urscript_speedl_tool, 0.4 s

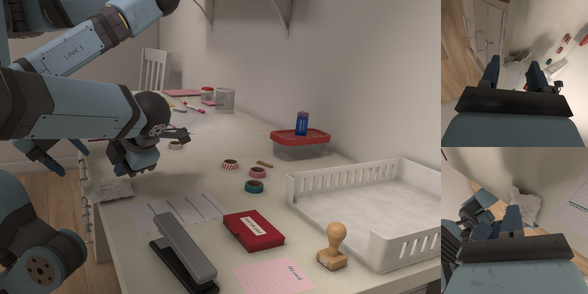R -179 281 676, -37 79 49, 58 61 -54, 0. L -293 272 690, 54 78 30, 68 -62 38, 51. Camera 341, 2 32 95, 100 -6 0

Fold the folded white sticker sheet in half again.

speedl(in_tool([0.000, 0.003, -0.008, 0.18, 0.23, 0.57]), a=5) # right
rq_move(254) # right
speedl(in_tool([-0.078, -0.029, 0.011, -0.14, -0.01, 0.06]), a=5) # left
rq_move(108) # left
